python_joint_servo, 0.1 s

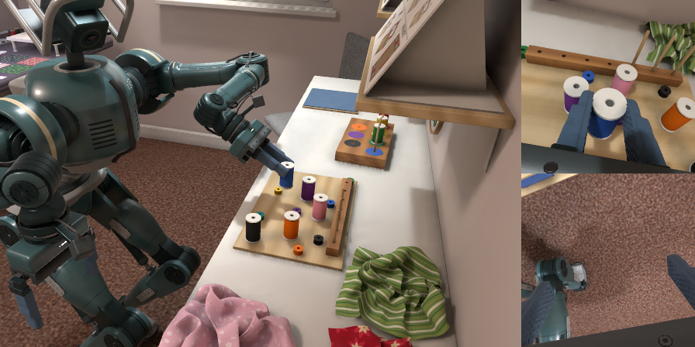R joints -1 92 18 116 -81 105 -153, 336 -423 59, 0 0 -100, 0 -100 0, 110. L joints 98 21 -92 111 -142 90 92, 546 27 105, 86 2 -50, 3 -100 0, 29. Torso joints 219. Base. Camera 793 -769 571, -31 81 -50, 93 37 3
right.servo_j([-0.022, 1.601, 0.320, 2.022, -1.410, 1.824, -2.662])
right.gripper.move(0.110)
left.servo_j([1.712, 0.370, -1.599, 1.936, -2.482, 1.573, 1.604])
left.gripper.move(0.029)
torso.move(0.219)
base.move(0.000, 0.000, 0.000)

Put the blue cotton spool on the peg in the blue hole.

right.servo_j([-0.022, 1.601, 0.319, 2.023, -1.411, 1.823, -2.662])
left.servo_j([1.773, 0.497, -1.570, 1.944, -2.410, 1.502, 1.503])
left.gripper.move(0.025)
